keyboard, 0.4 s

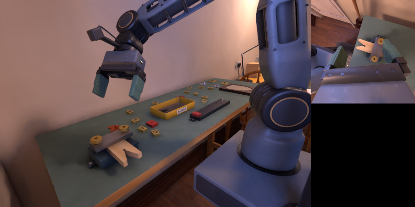R -102 110 383, -23 79 -57, -93 0 37, 94. Base. Camera 316, -2 35 94, 100 5 0

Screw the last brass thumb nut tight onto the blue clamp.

esc
